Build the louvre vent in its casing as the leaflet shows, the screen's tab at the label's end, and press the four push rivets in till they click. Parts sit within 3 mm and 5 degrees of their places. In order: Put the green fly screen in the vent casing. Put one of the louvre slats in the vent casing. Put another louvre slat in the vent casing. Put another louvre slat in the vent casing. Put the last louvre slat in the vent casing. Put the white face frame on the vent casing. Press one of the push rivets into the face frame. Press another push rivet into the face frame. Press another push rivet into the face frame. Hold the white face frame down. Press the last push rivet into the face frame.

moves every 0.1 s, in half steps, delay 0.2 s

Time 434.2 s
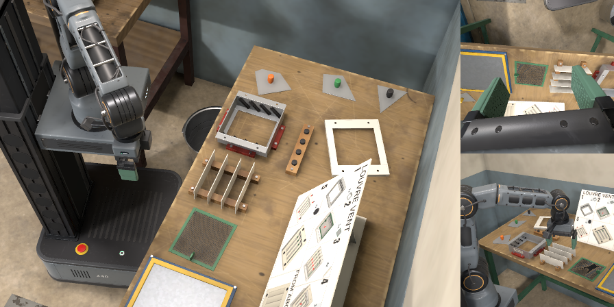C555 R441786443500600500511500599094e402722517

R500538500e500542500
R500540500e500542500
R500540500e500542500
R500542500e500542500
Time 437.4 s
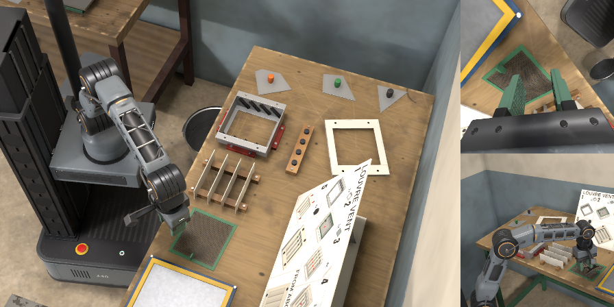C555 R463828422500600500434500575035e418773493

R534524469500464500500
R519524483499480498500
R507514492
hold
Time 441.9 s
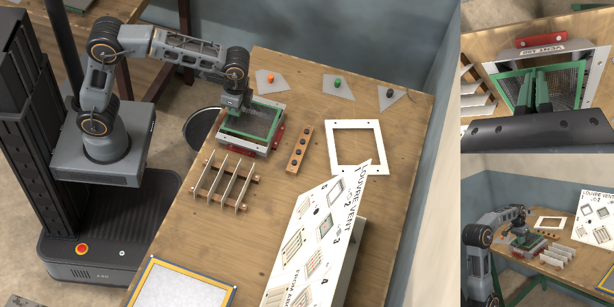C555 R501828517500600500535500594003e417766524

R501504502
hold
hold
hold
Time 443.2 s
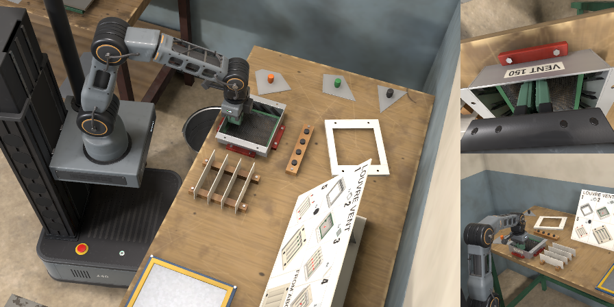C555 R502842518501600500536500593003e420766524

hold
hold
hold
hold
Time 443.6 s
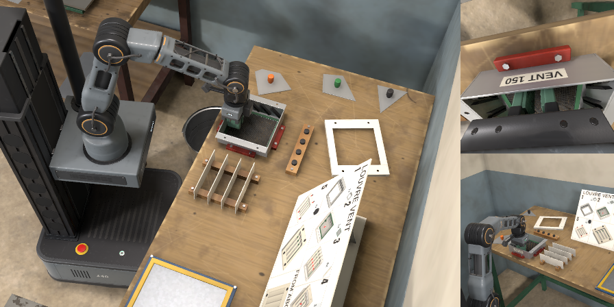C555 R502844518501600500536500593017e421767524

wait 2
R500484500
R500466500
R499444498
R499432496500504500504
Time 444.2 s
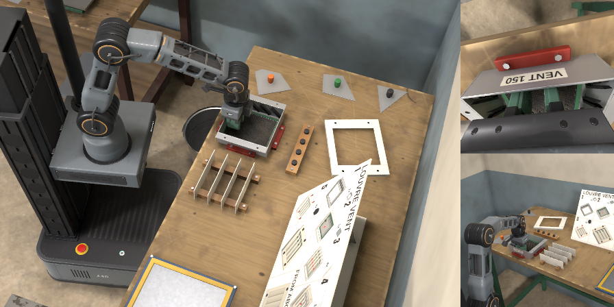C555 R502843518501600500536500593020e421767524

R503436485500516500500
R507456470500528500500
R511478449501544502500
R513492435501558502500
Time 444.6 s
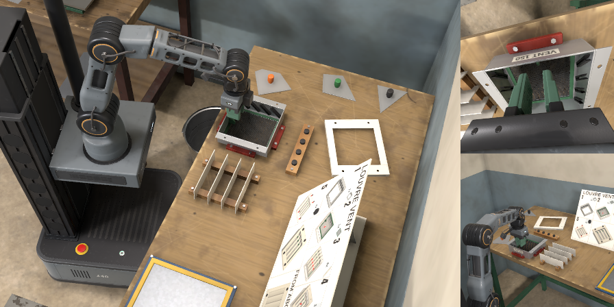C555 R502830517501600500541500591020e418766524

R515502428500564500500
R515504428498564501500
R515502428498564501500
R515502425500566500500
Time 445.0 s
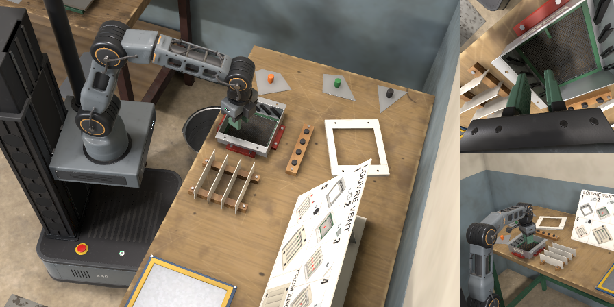C555 R504827505500600500572500569024e421767521

R514502426500564500500
R514502426500564500500
R515504428499564498500
R515504428499564498500
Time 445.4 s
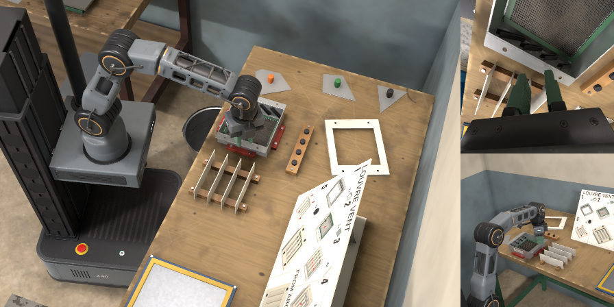C555 R507828489500600500596500529024e427770515

R514502433498560501500
R510502441498552501500
R508502458500536500500
R505500474500522500500
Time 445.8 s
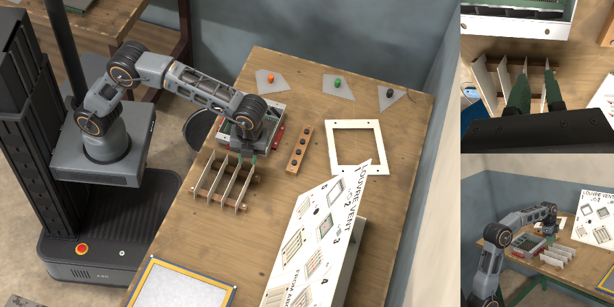C555 R510828476500600500599500488024e433774509

R503500488500512500500
R500500497
hold
hold
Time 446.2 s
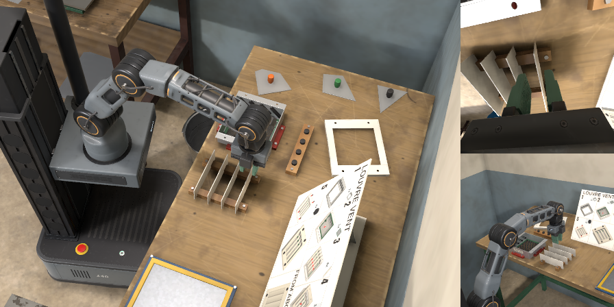C555 R511828467499600501593501464024e436776506

R503514500
R503528500499498498500
R503534500
R500530500500500500476
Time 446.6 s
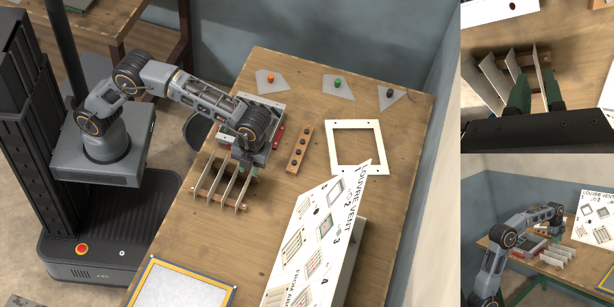C555 R511830468500600500593500463024e436776506

R500518500
R500508500
hold
hold
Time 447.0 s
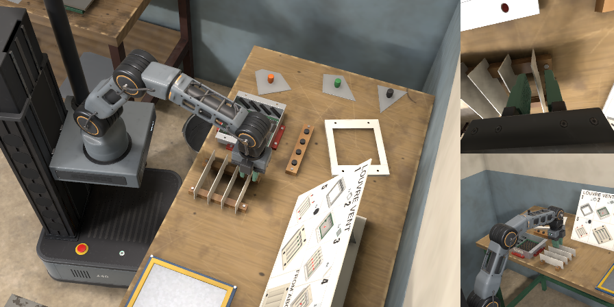C555 R512836468500600500593500464020e436777506

hold
R500496500
R500484500
R500466500
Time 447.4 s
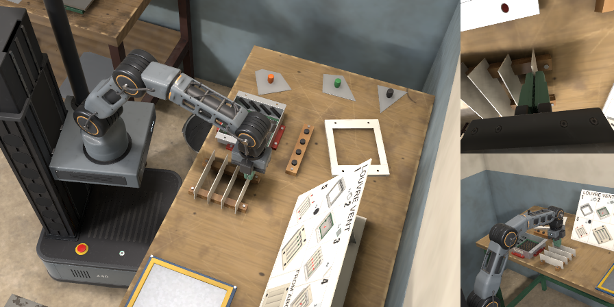C555 R512836468500600500593500464001e436777506

R500440503499500498500
R502424509498500497500
R502432529496500488500
R503456553494498479500
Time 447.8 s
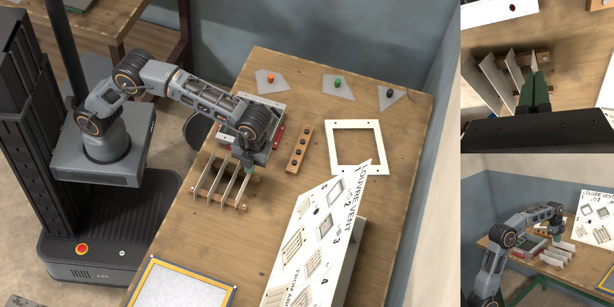C555 R512829468500600500593500464001e436776506

R505480585491498469500
R508496605488498459500
R508504615487498454500
R506504616486498453500
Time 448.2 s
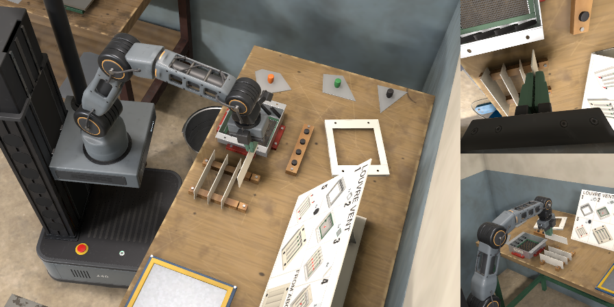C555 R513819482519598494592481465001e427770513

R508504618486498453500
R506504616487498454500
R506508606488498459500
R504512590490498465500
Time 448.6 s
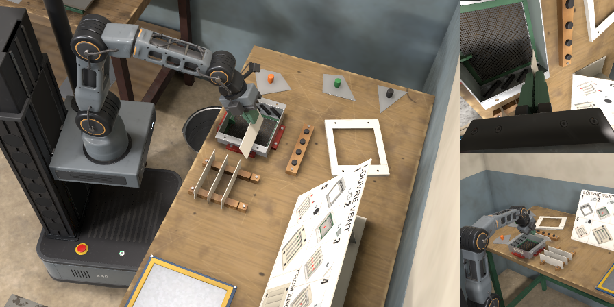C555 R515819506550585485580447470001e408764524

R504520560494498476500
R501524534497500487500
R501520512499500496500
R500512503
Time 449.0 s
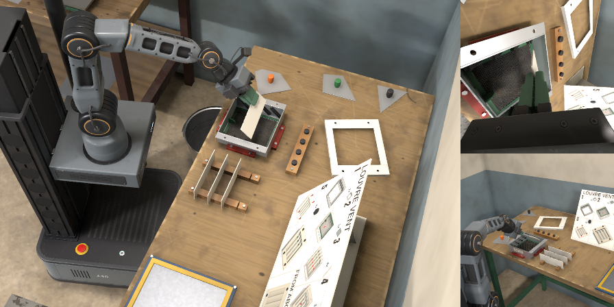C555 R515823523568571480566430475001e400763526

hold
hold
hold
R503504498502500499500
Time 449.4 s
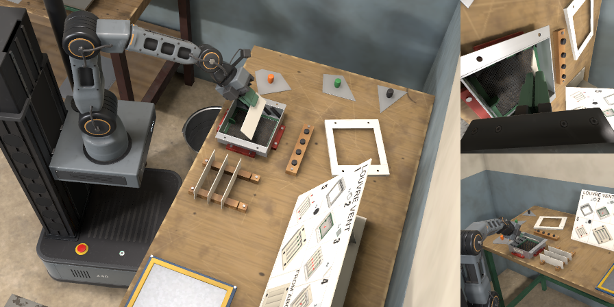C555 R515825523568570480566429475001e401763526

R506506498
R506508498502498499500
R508508497
R506510495
R508510494
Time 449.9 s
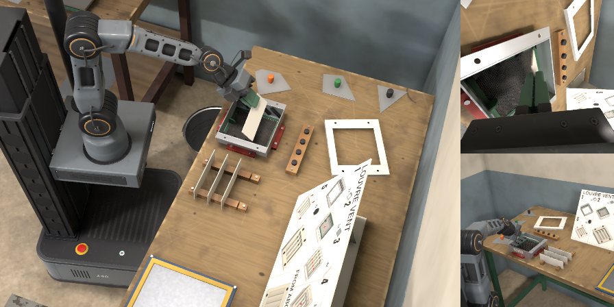C555 R516826523569570481565429474001e402763526

R509510495
R514512495498502501500
R519518495496504501500
R524524494496506501500
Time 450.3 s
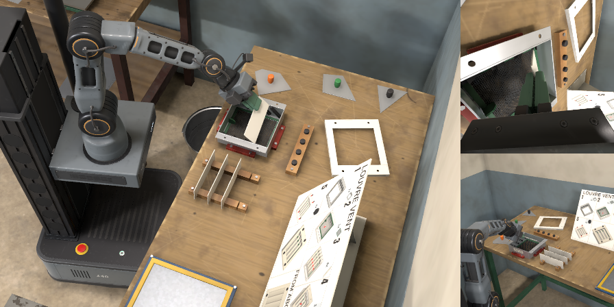C555 R518828522569570482565429475001e404763526

R525526493494506502500
R527526492
R522524493497504500500
R515518493
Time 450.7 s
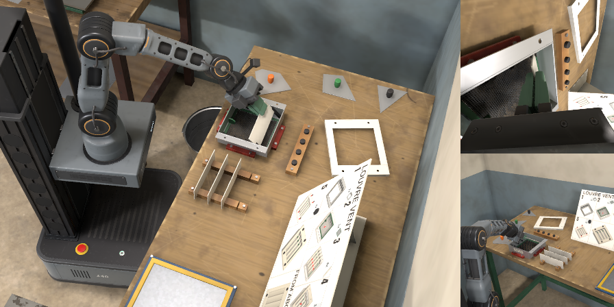C555 R523833521568570477565429475001e411764527

R508508497
hold
hold
hold
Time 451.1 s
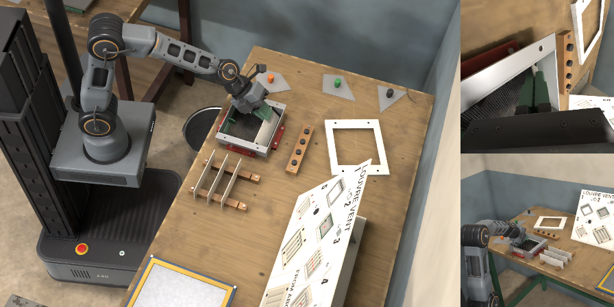C555 R526836520567570475565428474001e416765527

R500500500498500501511
hold
hold
hold
hold
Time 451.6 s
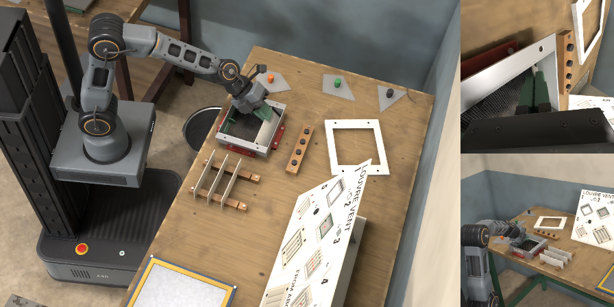C555 R526837520567570474565428475004e417766527

hold
R494494502
R486484505
R472470509501500502500
R459458512
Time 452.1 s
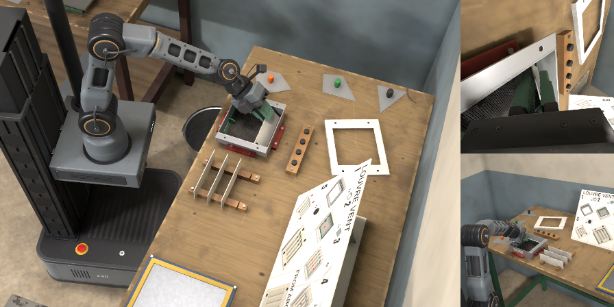C555 R526836520567570474565428475012e416765527

R455458497503500508512
R461472472507500515500
R469488443510500525500
R472498418512500536500
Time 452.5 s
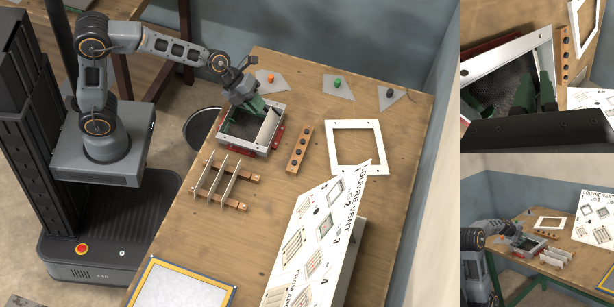C555 R518829521565572475567430474012e407764526

R473504400515500542500
R473506392517500545500
R471506391517500545500
R470504392517500545500
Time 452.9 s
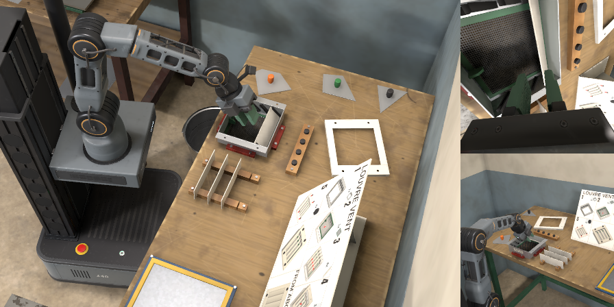C555 R512827505547587482581450469024e407764524

R472504398514500545500
R476504407513500540500
R481504426509502531500
R487502450506502521500
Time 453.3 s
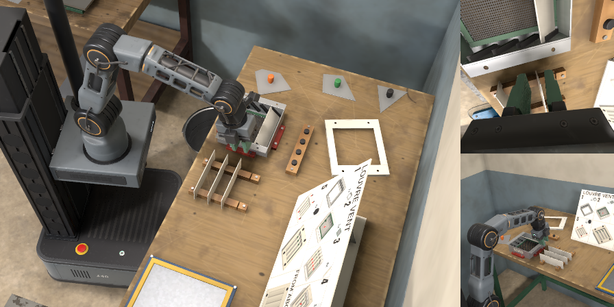C555 R505828483517598494592482465024e419767517

R492500473501500512500
hold
hold
R500500500500500500500
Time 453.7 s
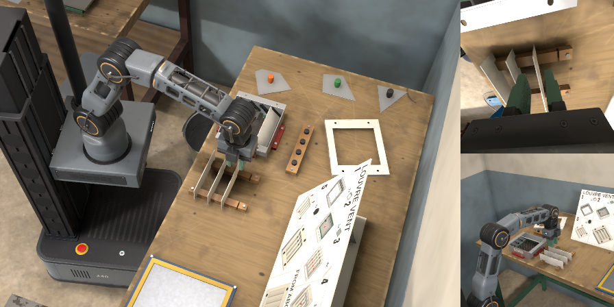C555 R502828471500600500593500464024e427771510

R500500500
R500508500
R500522500
R500532500
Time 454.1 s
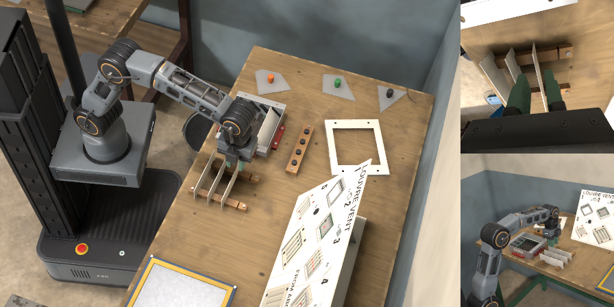C555 R502828471500600500593500464024e427771510

R500534500
R500524500500500500476
R500512500
hold
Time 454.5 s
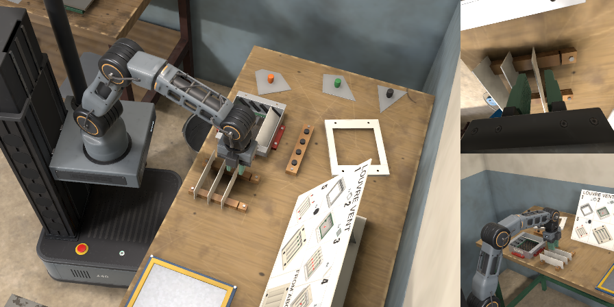C555 R502834471500600500593500464024e428771510

hold
hold
hold
hold
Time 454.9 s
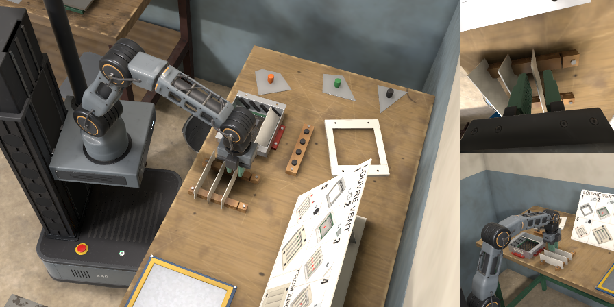C555 R502836471500600500593500464021e428771510

hold
R500490500
R500476500
R501452502
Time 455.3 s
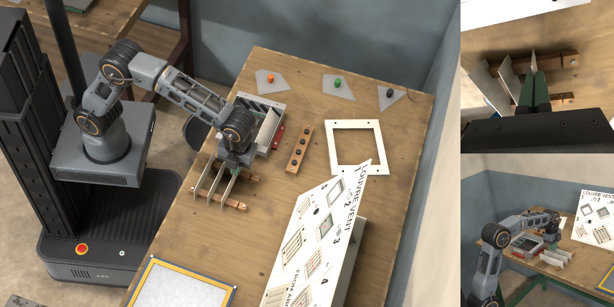C555 R502836471500600500593500464001e428771510

R501430504499500498500
R502426519497500492500
R503444540495500484500
R507468568493500475500
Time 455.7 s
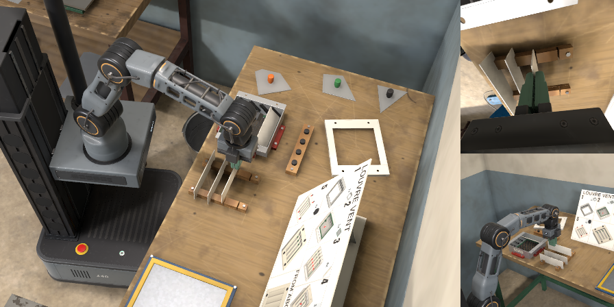C555 R502826472501600500593499464001e427770510

R509490594491498462500
R509502609489498456500
R508504618486498453500
R510504618486498453500
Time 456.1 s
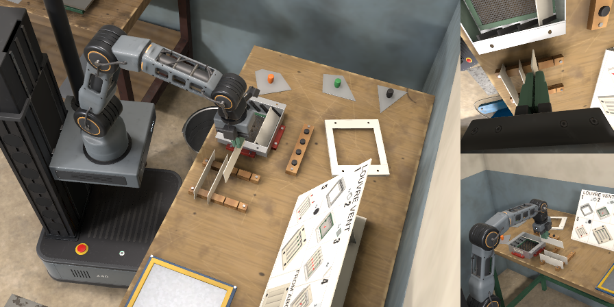C555 R504819485519598494592481465001e416766518

R510504618486498453500
R508506612489498456500
R507510598489498460500
R506516576494498469500
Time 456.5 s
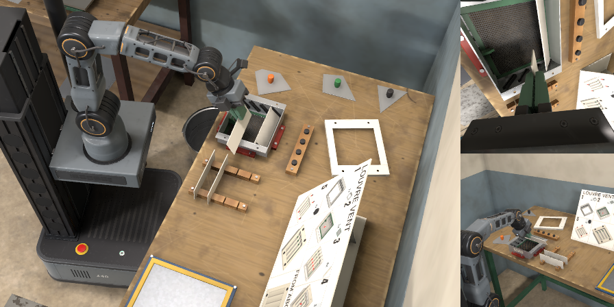C555 R506819510550585485579447470001e398763526

R504522548497498482500
R501524522498498491500
R502518506
hold
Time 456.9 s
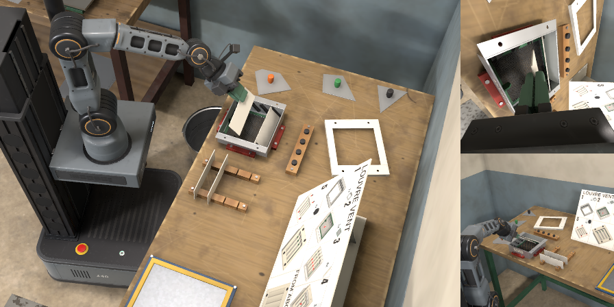C555 R507823526568571481566430474001e393763525

hold
hold
R503504498
R506508495
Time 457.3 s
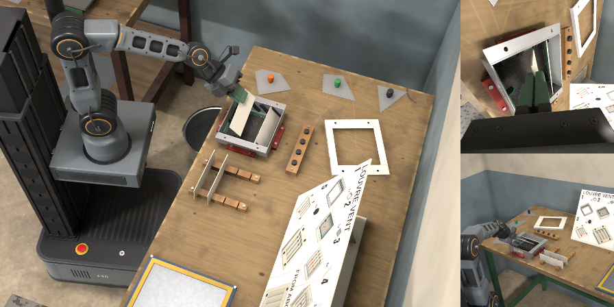C555 R507825527569570481565429474001e393763525

R509508495
R508508497
R508508497
R506508495
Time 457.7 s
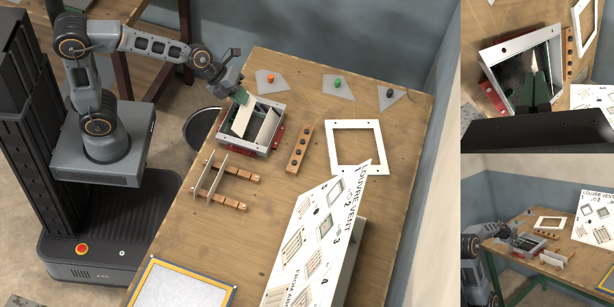C555 R509826526569570481565429474001e395763525

R509510495
R512514496498502501500
R519518495497504502500
R524522494496504501500
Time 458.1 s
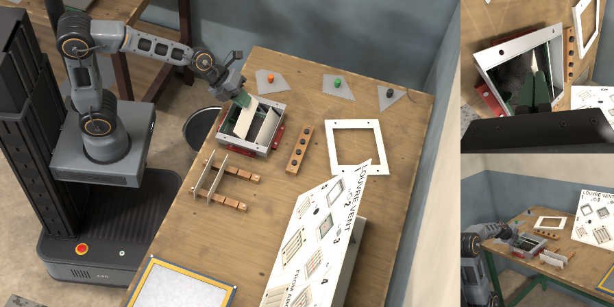C555 R510828525569570481565429474001e397763526

R527526492496506501500
R527528492494506502500
R522524493
R514516495
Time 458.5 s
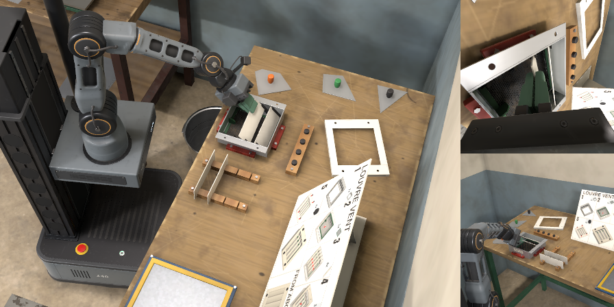C555 R516834523567570476565429474001e404763526

R508508497
hold
R500500500
hold
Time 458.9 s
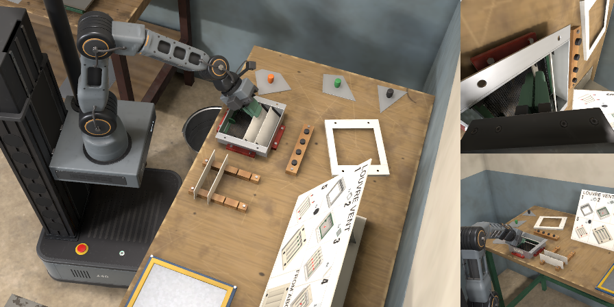C555 R519837523567570475565429474001e410764527

R500500500500500500511
hold
hold
hold
R497498500
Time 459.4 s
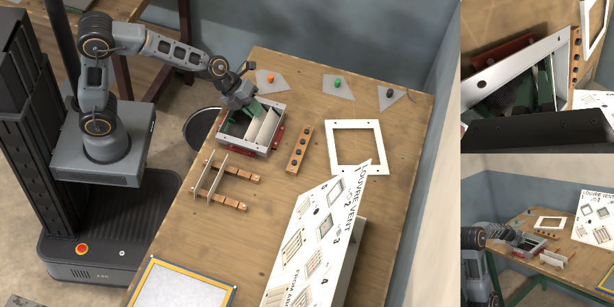C555 R519837523567570475565429474011e410764527

R490490503
R480478507
R466464511
R455456507501500504512
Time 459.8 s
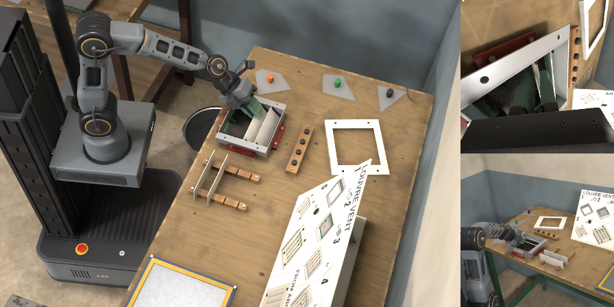C555 R517835523567570475565429475012e409764527

R455462484504502512500
R463480458509502521500
R469494428512500531500
R470502409513500540500
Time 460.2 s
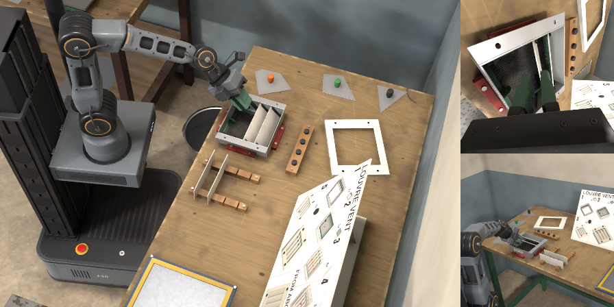C555 R508828522562574476569433473018e398763526

R469506398516500543500
R469506395517500545500
R467504392517500545500
R468504393517500545500
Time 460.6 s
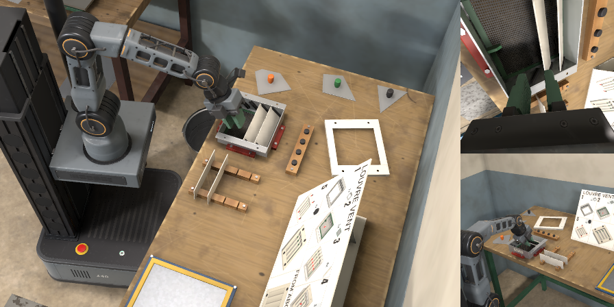C555 R502828503539591485585458467024e400763525

R470504402513500540500
R476504417510500535500
R482502441508500527500
R488502461505502516500
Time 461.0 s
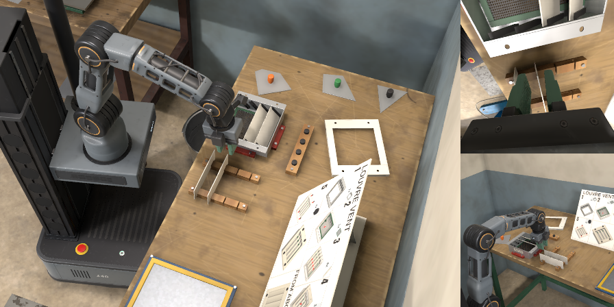C555 R495828482511599497593489464024e412765519

R494500482500502507500
hold
R500500500
hold
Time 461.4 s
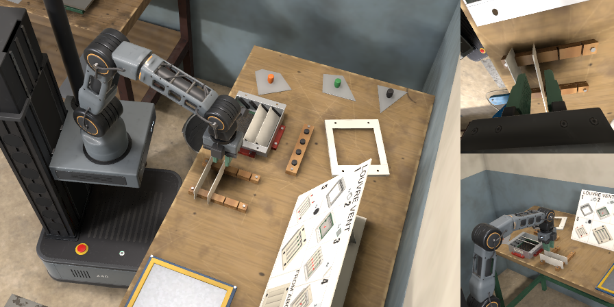C555 R493829475500600500593500463024e419767514

R500502500
R500514500
R500528500
R500534500
R500530500500498500476
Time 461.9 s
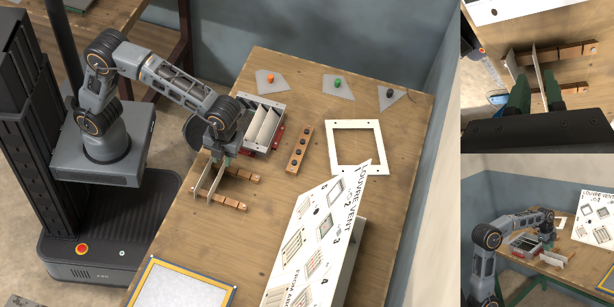C555 R493830475500600499593499463024e419767514

R499518498
hold
hold
hold
